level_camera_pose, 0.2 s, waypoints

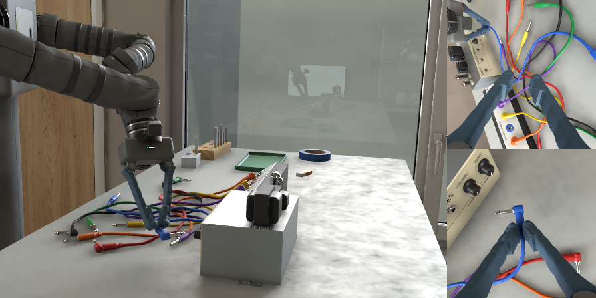R -117 325 977, 20 89 -41, -87 -4 -49, 6. L -205 224 1302, 28 67 -69, -29 74 61, 25. Camera 388, 0 18 98, 100 -2 0
R471581494520589459413496451006 L449556575528567431471574561025

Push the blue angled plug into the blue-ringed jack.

R470577504504591459406489466000 L449556575528567431471574561026
